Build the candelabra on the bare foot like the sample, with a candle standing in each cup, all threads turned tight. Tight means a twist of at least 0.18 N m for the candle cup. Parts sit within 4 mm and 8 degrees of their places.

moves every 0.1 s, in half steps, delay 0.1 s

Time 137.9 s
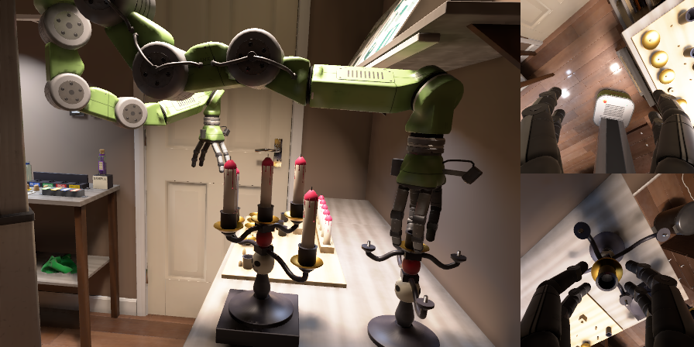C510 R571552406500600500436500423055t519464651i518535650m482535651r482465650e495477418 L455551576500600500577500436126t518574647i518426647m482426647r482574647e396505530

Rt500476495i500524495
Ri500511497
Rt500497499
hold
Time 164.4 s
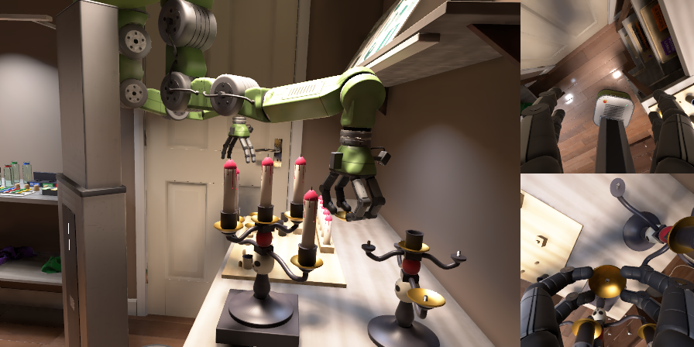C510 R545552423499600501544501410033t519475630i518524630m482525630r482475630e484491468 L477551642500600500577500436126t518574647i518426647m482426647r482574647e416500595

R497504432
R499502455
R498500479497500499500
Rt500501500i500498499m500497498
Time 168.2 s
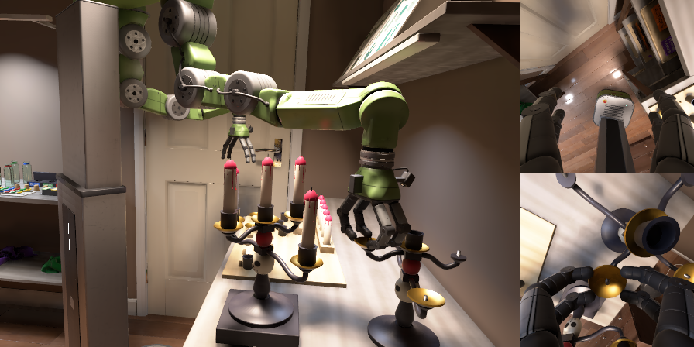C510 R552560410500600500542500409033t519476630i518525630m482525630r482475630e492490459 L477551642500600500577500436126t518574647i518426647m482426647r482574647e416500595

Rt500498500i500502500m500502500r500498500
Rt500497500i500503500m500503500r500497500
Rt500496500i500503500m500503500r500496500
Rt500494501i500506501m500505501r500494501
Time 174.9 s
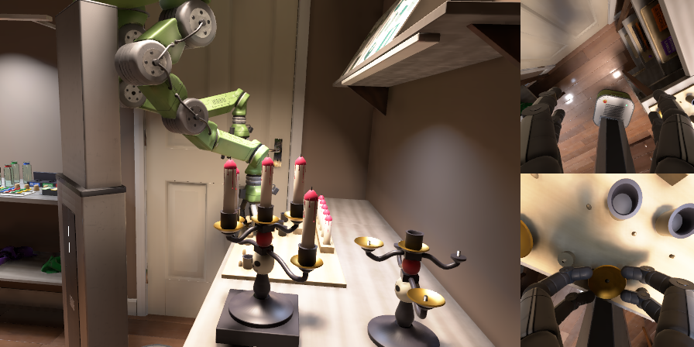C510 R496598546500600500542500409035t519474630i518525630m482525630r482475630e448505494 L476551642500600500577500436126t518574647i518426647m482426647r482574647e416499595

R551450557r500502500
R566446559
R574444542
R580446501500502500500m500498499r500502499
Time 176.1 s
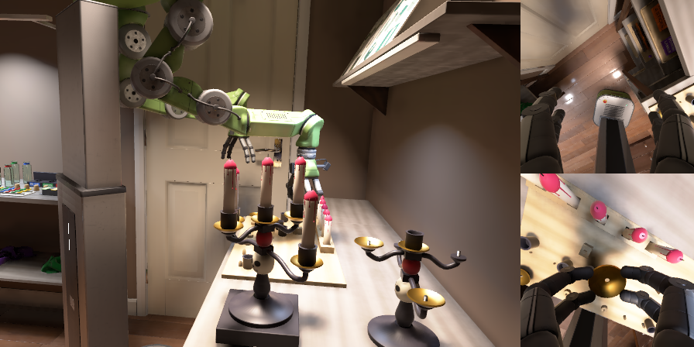C510 R537571525499600501543501410033t519476630i518525630m482525630r482475630e464498500 L476551642500600500577500436126t518574647i518426647m482426647r482574647e416499594

R532478375499496498500
R532482375
R535484377
R538486378
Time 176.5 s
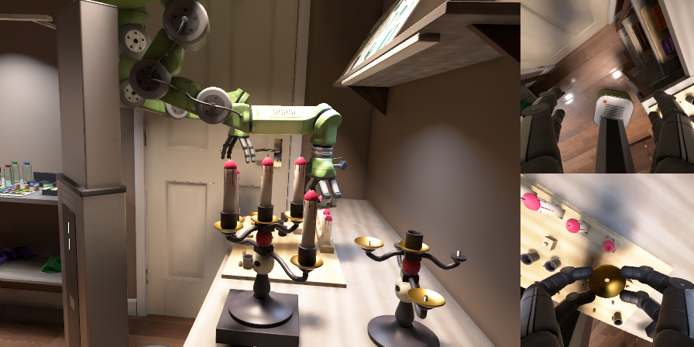C510 R544567500500600501545501411033t519475630i518524630m482524630r482475630e467498496 L476551642500600500577500436126t518574647i518426647m482426647r482574647e416499594

R542486380
R546486382
R549488380
R549488380
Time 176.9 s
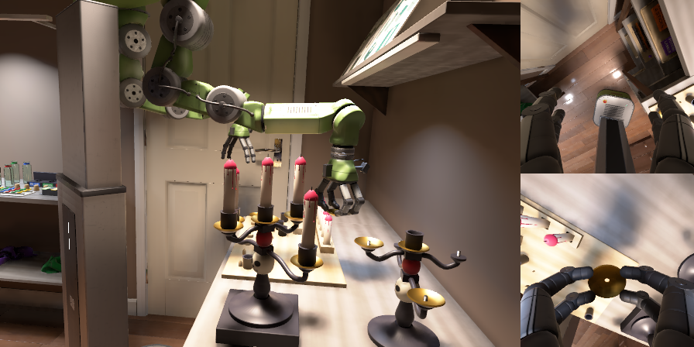C510 R553564476499600501545501411033t519475630i518524630m482524630r482475630e476497490 L477551642500600500577500436126t518574647i518426647m482426647r482574647e416499594

R550488382497502499500
R551488386
R552490388
R547490401498502497500
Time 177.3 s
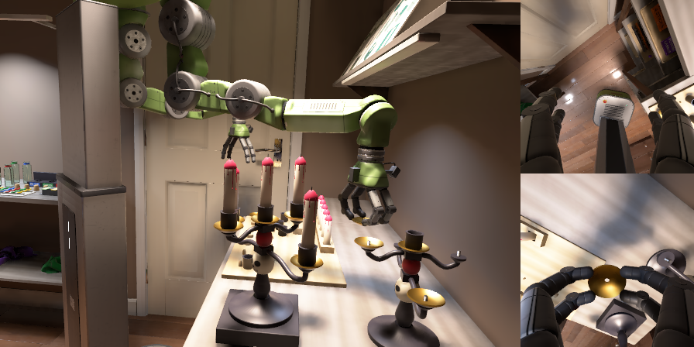C510 R562563455499600501544501410033t519475630i518524630m482524630r482475630e490493480 L477551642500600500577500436126t518574647i518426647m482426647r482574647e416499594

R540490416
R530492437499502498500
R522492454
R512496478
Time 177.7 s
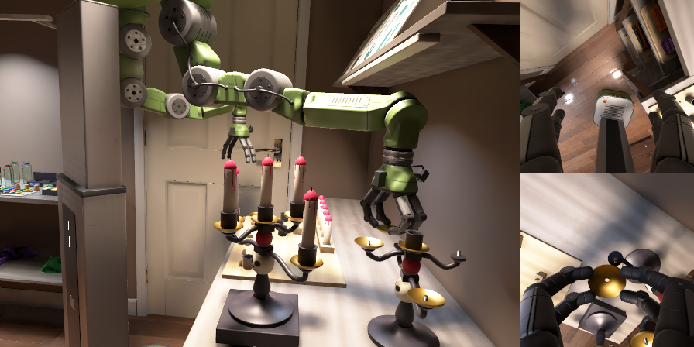C510 R572561436499600501543502410033t519475630i518524630m482524630r482475630e502487469 L477551642500600500577500436126t518574647i518426647m482426647r482574647e416499594

R503496493
Ri500499499m500498499r500502499
hold
R497498502499500498500
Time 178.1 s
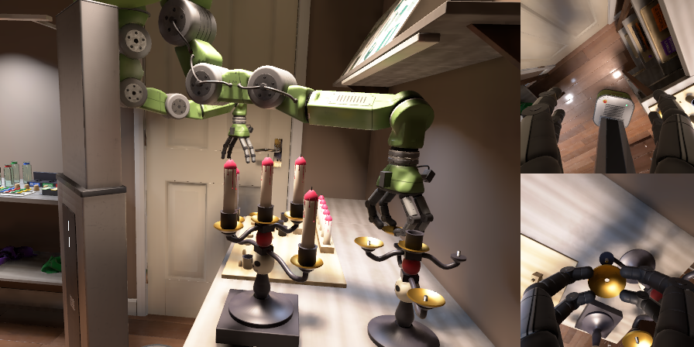C510 R573561434499600501543501410033t519476630i518524630m482524630r482475630e504486467 L477551642500600500577500436126t518574647i518426647m482426647r482574647e416499595

Rt500501500
hold
R497498499
R497498499
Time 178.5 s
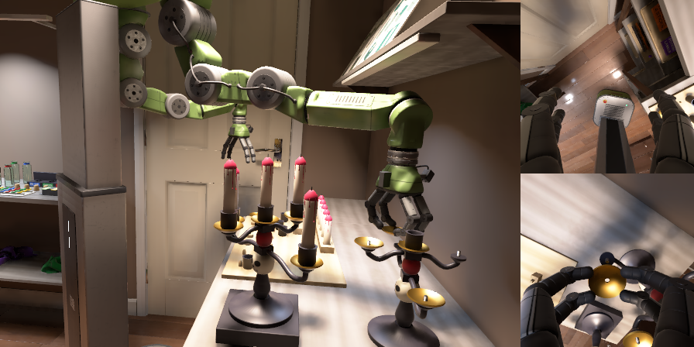C510 R573561434500600500543500410033t519476630i518525630m482525630r482475630e504486467 L477551642500600500577500436126t518574647i518426647m482426647r482574647e416499594

hold
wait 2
R506502506
R514506510
R518506509
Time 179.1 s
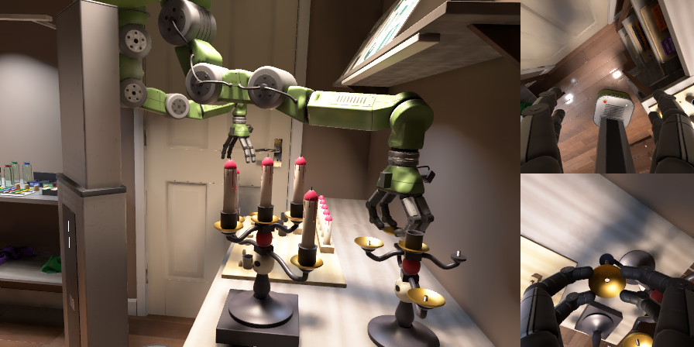C510 R574562435500600500543500410033t519476630i518525630m482524630r482475630e505486467 L476551642500600500577500436126t518574647i518426647m482426647r482574647e416499594

R516506509
R512504507
R506504506
R501506502
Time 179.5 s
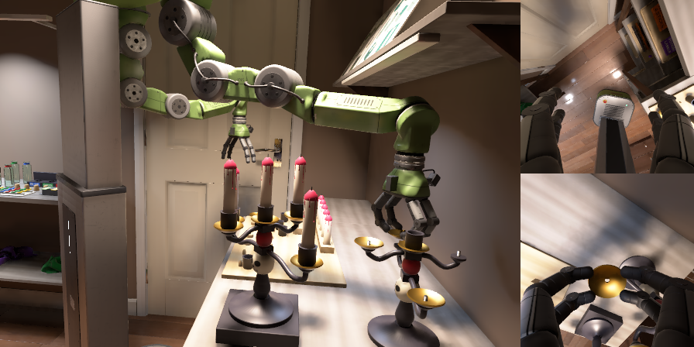C510 R577563436500600500543500410033t519476630i518525630m482524630r482475630e508485467 L477551642500600500577500436126t518574647i518426647m482426647r482574647e416499594

R498508501
R497510499
R497512499
R496514501
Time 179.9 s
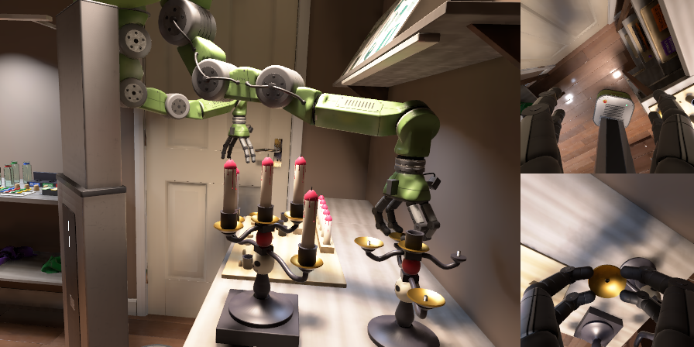C510 R578566436500600500543500410033t519476630i518525630m482524630r482475630e509486467 L477551642500600500577500436126t518574647i518426647m482426647r482574647e416499594

R497512502
hold
hold
R497498499
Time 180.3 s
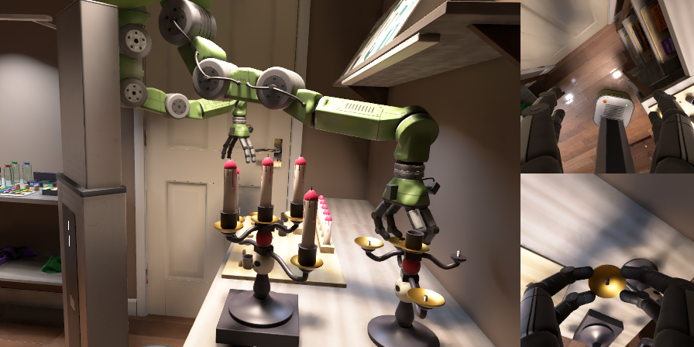C510 R578568436500600500543500410033t519476630i518525630m482524630r482475630e509486467 L477551642500600500577500436126t518574647i518426647m482426647r482574647e416499594

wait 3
Ri500499500m500499500r500501500
Rt500500501i500499500m500499500r500501500
Rt500499500i500501500m500501500r500499500
Rt500498500i500502500m500502500r500498500
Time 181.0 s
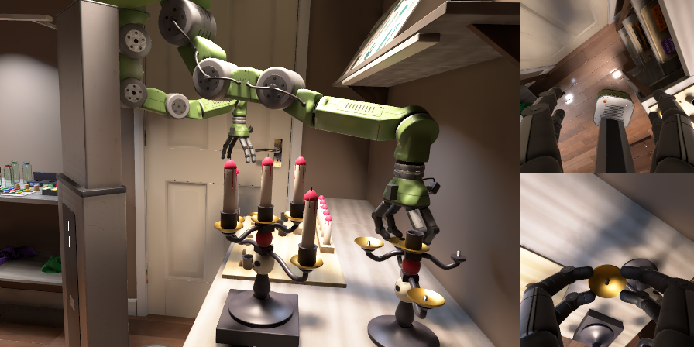C510 R578568436500600500543500410033t519476630i518525630m482525630r482475630e510486467 L477551642500600500577500436126t518574647i518426647m482426647r482574647e416499594

Rt500497500i500503500m500503500r500497500
Rt500496500i500504500m500504500r500496500
Rt500494501i500506501m500506501r500494501
hold
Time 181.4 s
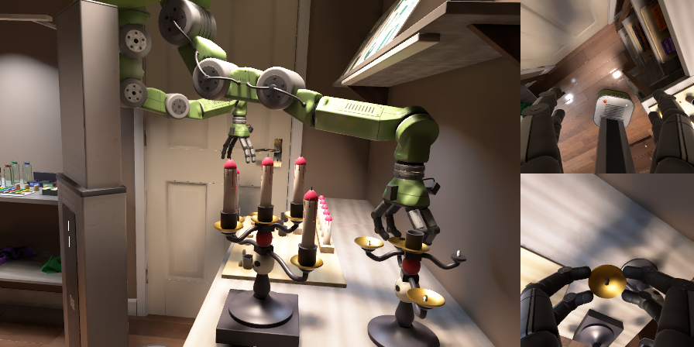C510 R578568436500600500543500410040t519472631i518528630m482528630r482472630e510486467 L477551642500600500577500436126t518574647i518426647m482426647r482574647e416499594

hold
hold
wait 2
R496478501
R495460503
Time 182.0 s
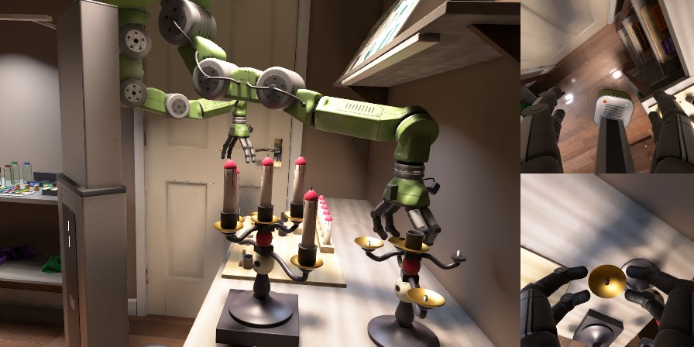C510 R578568436500600500543500410048t519468632i518532631m482532631r482468631e509486467 L477551642500600500577500436126t518574647i518426647m482426647r482574647e416499594

R492460520
R484476544500498500500
R475490574500496500500
R471498597
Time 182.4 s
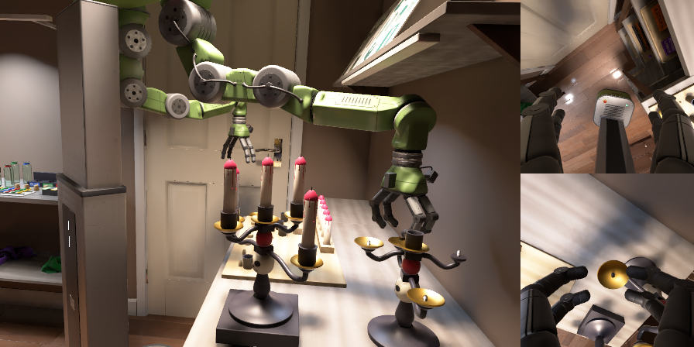C510 R577562440500600500543500410048t519468632i518532631m482532631r482468631e506486470 L477551642500600500577500436126t518574647i518426647m482426647r482574647e416499594

R465504613501496502500
R465506620501494502500
R465508623501494502500
R463510621501494502500
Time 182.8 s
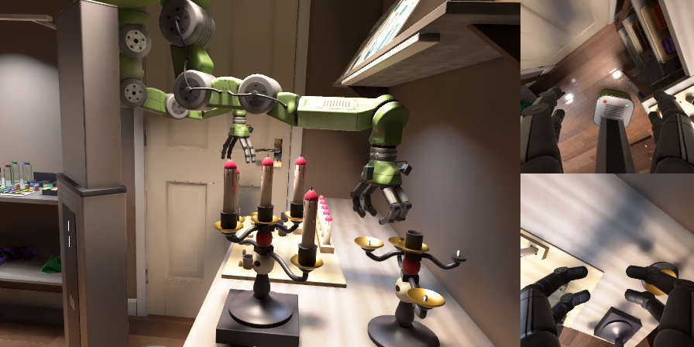C510 R572562459500600500546499411048t519468632i518532631m482532631r482468631e496490482 L477551642500600500577500436126t518574647i518426647m482426647r482574647e416499594

R461510621
R456510621501496502500
R452510619500494500500
R447510615500494500500
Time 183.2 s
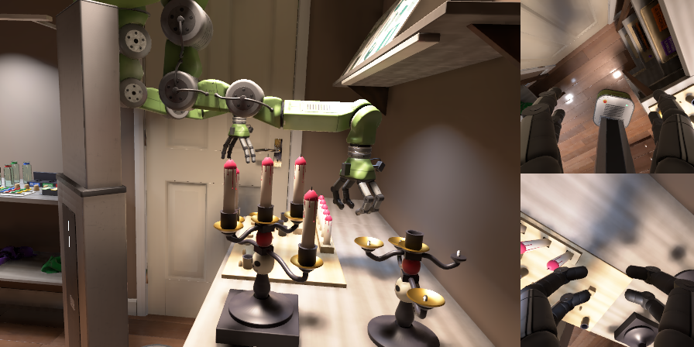C510 R565564484500600499549499413048t519468632i518532631m482532631r482468631e487492492 L477551642500600500577500436126t518574647i518426647m482426647r482574647e416499594

R442510614503494501500
R441510612503496501500
R437510610503496501500
R433510608501494502500
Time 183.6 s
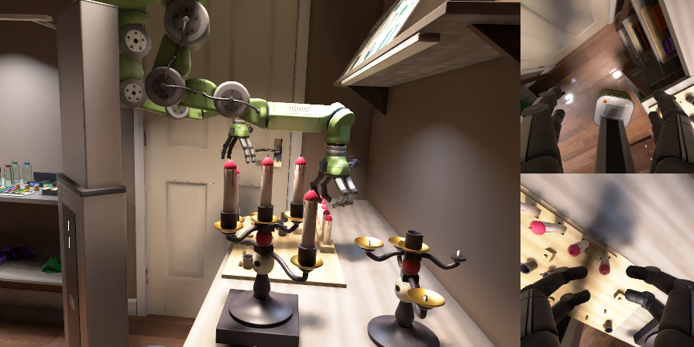C510 R553567510500600499552499415048t519468632i518532631m482532631r482468631e477493499 L476551642500600500577500436126t518574647i518426647m482426647r482574647e416499594

R428510604501494502500
R425510604501494502500
R421510601503496501500
R418510601503496501500
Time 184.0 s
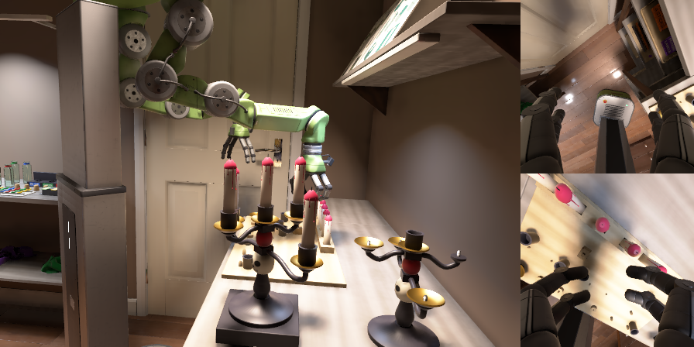C510 R539569532500600499556499417048t519468632i518532631m482532631r482468631e468493503 L476551642500600500577500436126t518574647i518426647m482426647r482574647e416499594

R416510597503496501500
R418512596501494502500
R417516595501494502500
R417522595501494502500
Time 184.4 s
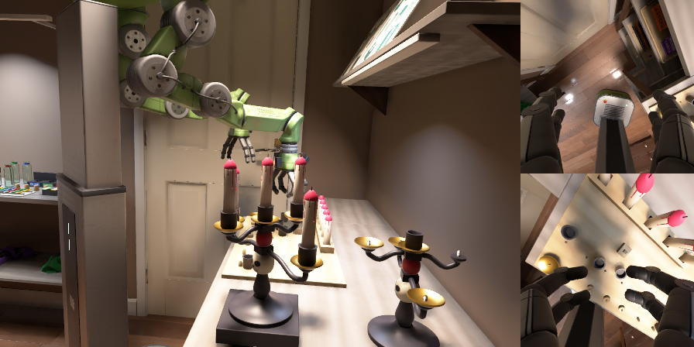C510 R524570549501600499558499419048t519468632i518532631m482532631r482468631e462494505 L476551642500600500577500436126t518574647i518426647m482426647r482574647e416499594

R418530594501494502500
R423536590503494501500
R434548574503494501500
R449556556
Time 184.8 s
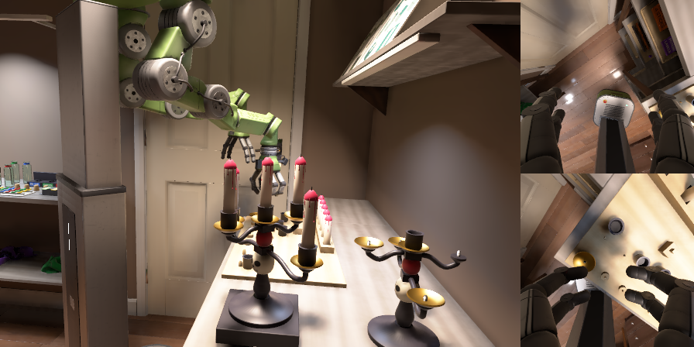C510 R508575568501600498562498421048t519468632i518532631m482532631r482468631e461495511 L476551642500600500577500436126t518574647i518426647m482426647r482574647e416499594

R471554532501498502500
R487544513503498501500
R497526502503498501500
hold
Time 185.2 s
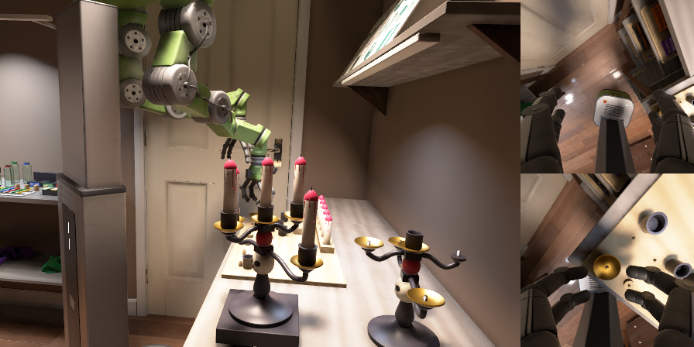C510 R499587579500600499564499423048t519468632i518532631m482532631r482468631e461499516 L476551642500600500577500436126t518574647i518426647m482426647r482574647e416499594

hold
hold
hold
hold
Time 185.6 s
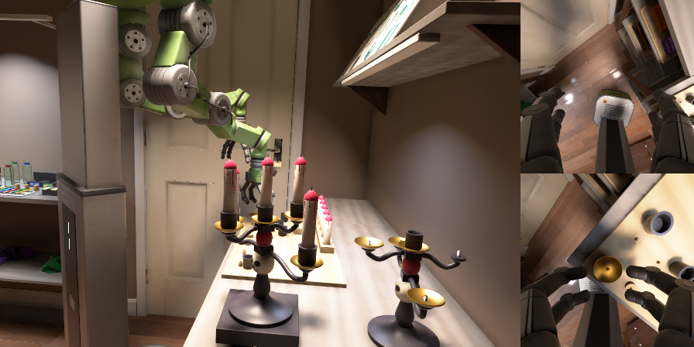C510 R499588579500600500564500423048t519468632i518532631m482532631r482468631e462499516 L476551642500600500577500436126t518574647i518426647m482426647r482574647e416499594

R501500497
hold
hold
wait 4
R499522498
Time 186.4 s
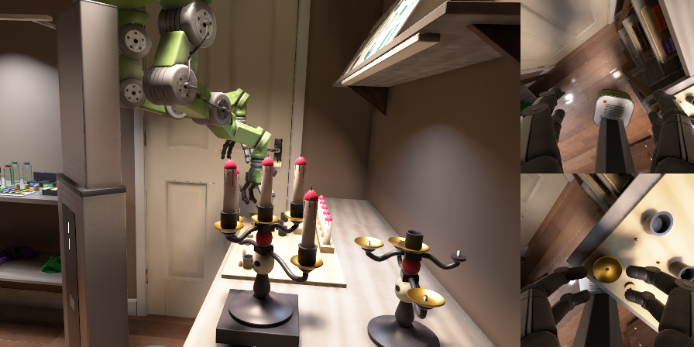C510 R499588579500600500564500423048t519468632i518532631m482532631r482468631e462500516 L476551642500600500577500436126t518574647i518426647m482426647r482574647e416499594

R499544496t500502499i500497500m500498500r500503500
R499552496t500504499i500495500m500495500r500505500
R501542497i500495500
R499524498t500503500i500495500m500495500r500505500
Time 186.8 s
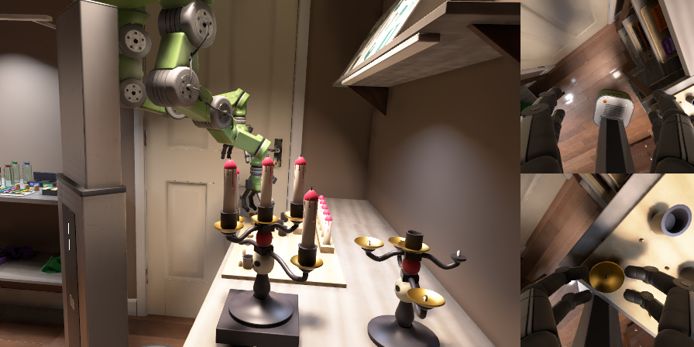C510 R499595578500600499564500423044t519470631i518530631m482530631r482470631e463502518 L476551642500600500577500436126t518574647i518426647m482426647r482574647e416499594

Ri500499499m500499499r500501499
Rt500503499i500496498m500496498r500504498
Rt500503499
R499500498r500504499
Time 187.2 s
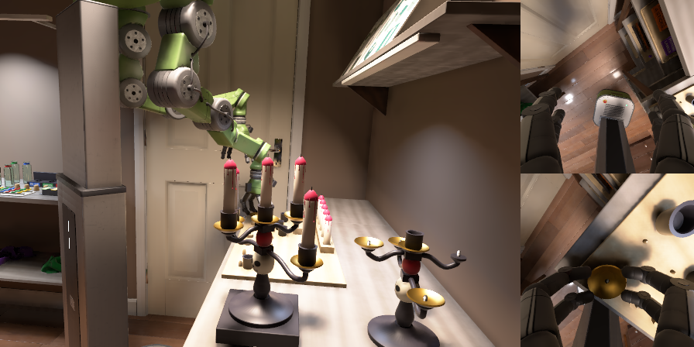C510 R499599578500600500564500423036t519473630i518526630m482526630r482474630e463503518 L476551642500600500577500436126t518574647i518426647m482426647r482574647e416499594

Rt500502500i500497500m500497500
hold
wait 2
R499478498t500502499m500498499
R499454498
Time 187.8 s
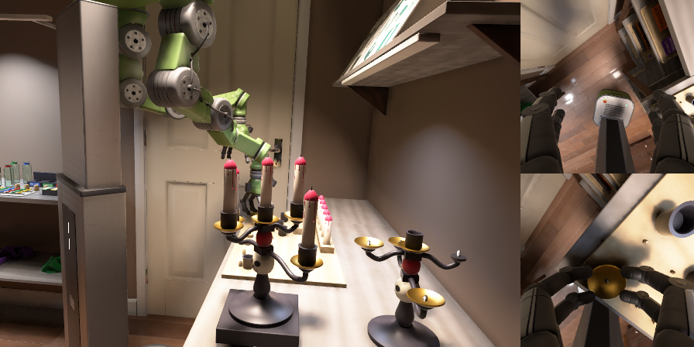C510 R499598578500600500564500423034t519474630i518524630m482524630r482475630e463503518 L476551642500600500577500436126t518574647i518426647m482426647r482574647e416499594

R500424500
R499406498e490474482
R499390498e489482481
R499386498e492490484
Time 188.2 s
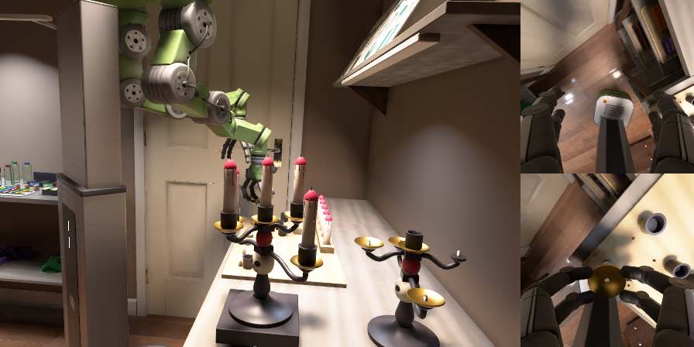C510 R499582578500600500564500423034t519475630i518525630m482524630r482475630e461499515 L476551642500600500577500436126t518574647i518426647m482426647r482574647e416499594

R501396497e496496491 Le501500502
R502412499e501498497 Le501496502
R502434499e502500503 Le501494502
R500450500
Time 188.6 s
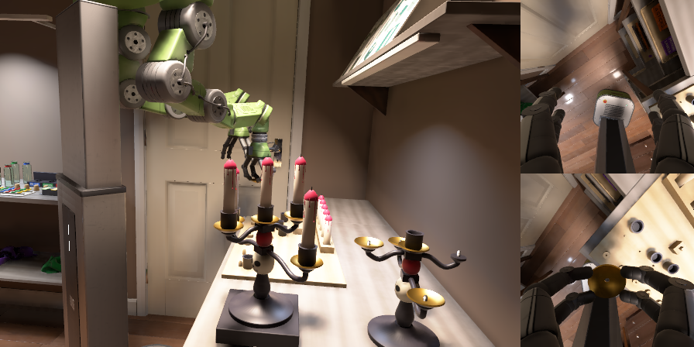C510 R499565578501600500564500423034t519475630i518525630m482524630r482475630e459498512 L476551642500600500577500436126t518574647i518426647m482426647r482574647e416499594

R499472498
hold
hold
hold
B498498500
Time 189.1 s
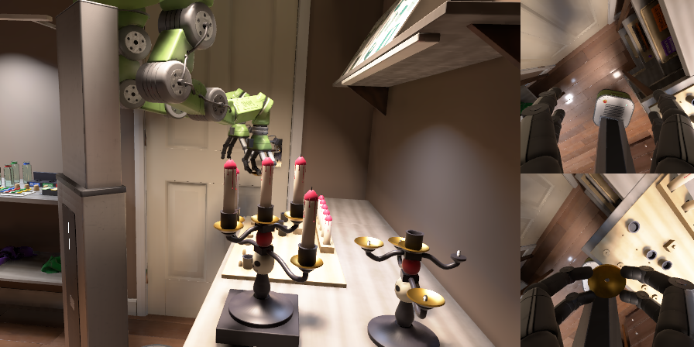C510 R499558578500600500564500423034t519475630i518525630m482524630r482475630e459497512 L476551642500600500577500436126t518574647i518426647m482426647r482574647e416498594

B493492500
B484483500
B475474500
R497496485503500501500 B467466500
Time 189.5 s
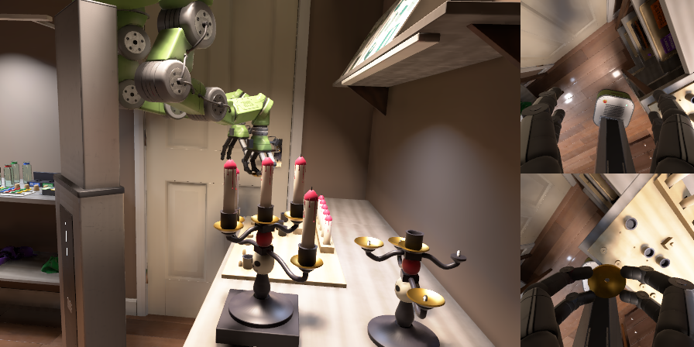C510 R499559574500600499564499423034t519475630i518525630m482524630r482475630e459497508 L476552638500600499577500436126t518574647i518426647m482426647r482574647e416498590

B461459500
B457454499
B454451499
B453450500
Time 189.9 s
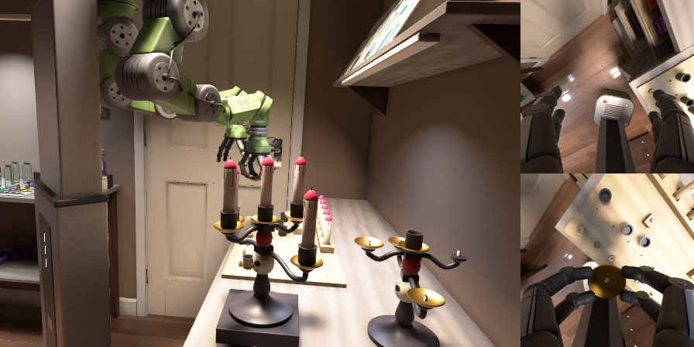C510 R497558548500600500564500423034t519475630i518525630m482524630r482475630e457497485 L475551612500600500577500436126t518574647i518426647m482426647r482574647e414498568

B453450500
B455452500
B459457499
B465463500
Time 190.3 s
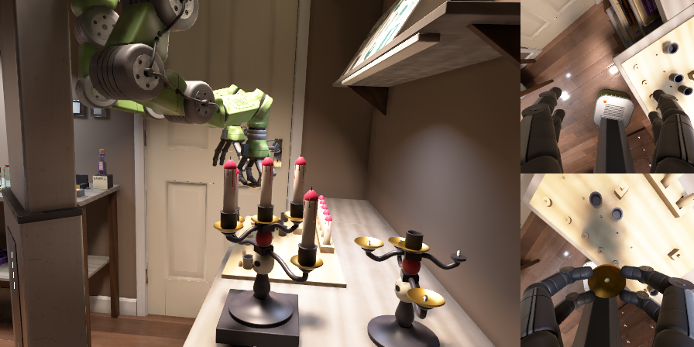C510 R496558521500600500564500423034t519475630i518525630m482524630r482475630e456497458 L474551585500600500577500436126t518574647i518426647m482426647r482574647e413498541

Ri500497498 B472470500
B479477500
B487487500
hold
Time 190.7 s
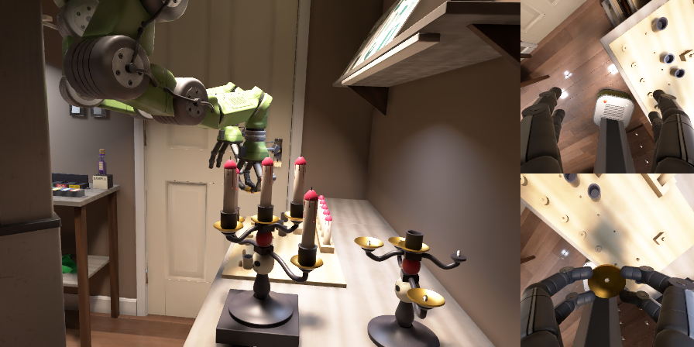C510 R495558504500600501564501423034t519475630i518524630m482524630r482475630e455497440 L473551568500600501577500436126t518574647i518426647m482426647r482574647e413498523

hold
hold
hold
hold
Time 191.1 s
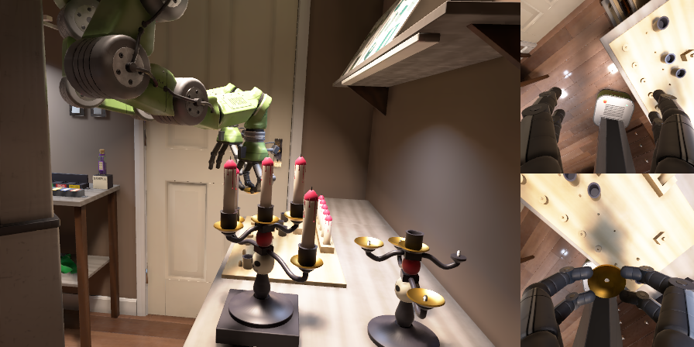C510 R495558506500600500564500423034t519475630i518524629m482524630r482475630e455497439 L473552569500600500577500436126t518574647i518426647m482426647r482574647e412498521

R499496491
hold
hold
hold
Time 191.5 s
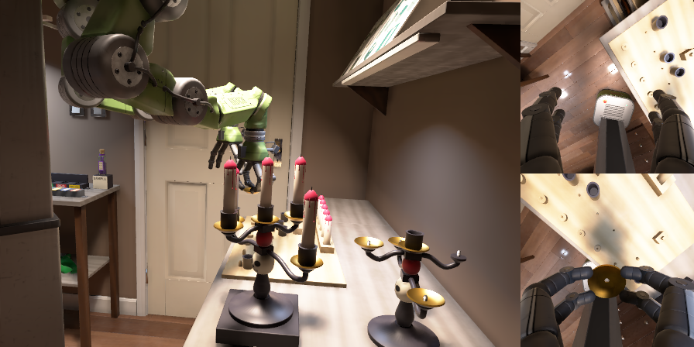C510 R495558504500600500564500423034t519475630i518524629m482524630r482475630e455497438 L472551568500600500577500436126t518574647i518426647m482426647r482574647e412498521

hold
hold
R498506497e501508502 L498506497e501508502
R498522497e501524502 L498520497e501524502
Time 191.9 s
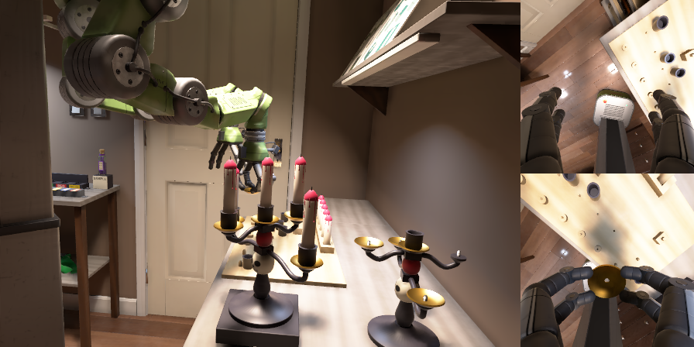C510 R495558505500600500564500423034t519475630i518524629m482524630r482475630e455497439 L473551569500600500577500436126t518574647i518426647m482426647r482574647e412498521

R498538497e501540502 L498538497e501540502
R499546498e501546502 L499546498e501546502
R500544500e501546502 L499544498e501544502
R500532500e501536502 L500532500e501536502
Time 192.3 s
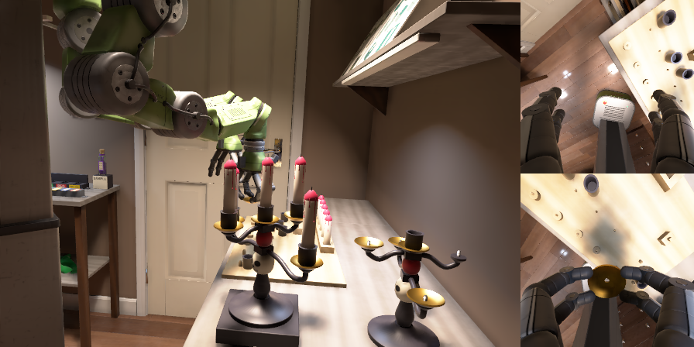C510 R495566505500600500564500423034t519475630i518524629m482524630r482475630e455503438 L472559568500600500577500436126t518574647i518426647m482426647r482574647e412505521

R499514498 L499514498
hold
L498498497
hold
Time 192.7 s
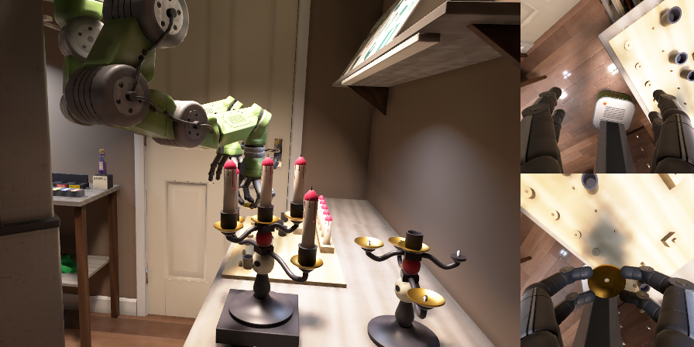C510 R495569505500600500564500423034t519475630i518524629m482524630r482475630e455508438 L473562568500600500577500436126t518574647i518426647m482426647r482574647e412510521

hold
R519484514500496500500e516506520 Le501498502
R541470525500490500500e531502539 Le501496502
R574460527500478500500
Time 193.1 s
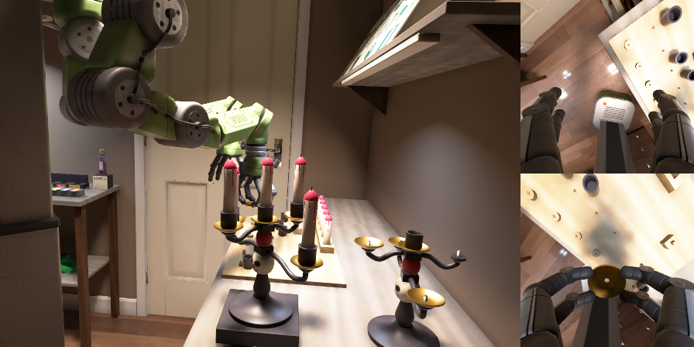C510 R498568506500600500565500424034t519475630i518524629m482524630r482475630e456508440 L472563568500600500577500436126t518574647i518426647m482426647r482574647e412509521

R599460518500466500500
R618462507502456499500
R625466496501450497500
R626470483501448497500
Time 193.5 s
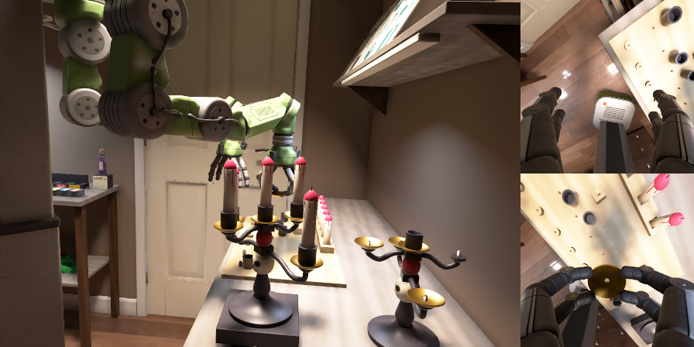C510 R515561510499600500579501439034t519475630i518524629m482524630r482475630e468505450 L473563569500600500577500436126t518574647i518426647m482426647r482574647e412509521

R626474473501448497500
R624478462502452499500
R621480455502454499500
R618484447501456497500
